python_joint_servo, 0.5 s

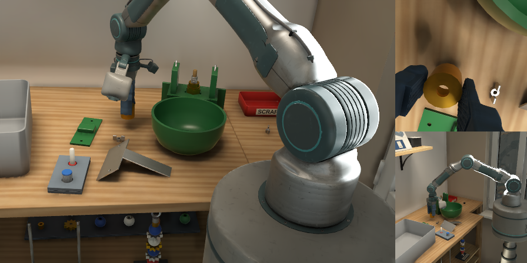R joints -44 59 74 0 47 -53, 516 466 69, 0 0 -100, -99 -12 0, 40. Torso joints 310. Base. Camera -701 149 741, 86 8 -50, 14 -99 9
arm.servo_j([-0.766, 1.037, 1.289, -0.002, 0.814, -0.927])
arm.gripper.move(0.040)
torso.move(0.310)
base.move(0.000, 0.000, 0.000)

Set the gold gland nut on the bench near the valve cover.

arm.servo_j([-0.770, 1.108, 1.261, 0.011, 0.768, -0.899])
arm.gripper.move(0.050)
